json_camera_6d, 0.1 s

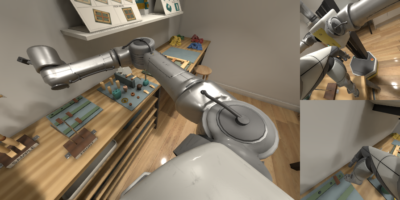R -448 -95 557, -39 62 68, 5 -72 69, 14, tips 15 29 134, 17 73 136, 6 47 80, -11 44 71. L -440 272 128, -1 70 72, -99 -9 8, 104, tips 9 10 133, 25 -112 135, 6 -113 135, -11 -113 131. Base. Head -38 46. Camera 501, 0 -70 -72
{"right": {"position": [-0.448, -0.095, 0.557], "rotation": [-0.919, -0.303, -0.251, 0.050, -0.723, 0.689], "gripper": 0.014, "thumb": [0.015, 0.029, 0.134], "index": [0.017, 0.073, 0.136], "middle": [0.006, 0.047, 0.080], "ring": [-0.011, 0.044, 0.071]}, "left": {"position": [-0.440, 0.272, 0.128], "rotation": [-0.120, 0.713, -0.691, -0.993, -0.091, 0.078], "gripper": 0.104, "thumb": [0.009, 0.010, 0.133], "index": [0.025, -0.112, 0.135], "middle": [0.006, -0.113, 0.135], "ring": [-0.011, -0.113, 0.131]}, "base": [0.000, 0.000, 0.000], "head": [-0.669, 0.800]}

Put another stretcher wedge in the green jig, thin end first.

{"right": {"position": [-0.479, -0.064, 0.572], "rotation": [-0.857, -0.508, -0.086, 0.340, -0.683, 0.646], "gripper": 0.014, "thumb": [0.015, 0.030, 0.134], "index": [0.016, 0.073, 0.136], "middle": [0.006, 0.047, 0.080], "ring": [-0.011, 0.043, 0.071]}, "left": {"position": [-0.440, 0.273, 0.128], "rotation": [-0.119, 0.714, -0.690, -0.993, -0.090, 0.079], "gripper": 0.104, "thumb": [0.009, 0.010, 0.133], "index": [0.025, -0.112, 0.135], "middle": [0.006, -0.113, 0.135], "ring": [-0.011, -0.113, 0.131]}, "base": [0.000, 0.000, 0.000], "head": [-0.668, 0.800]}
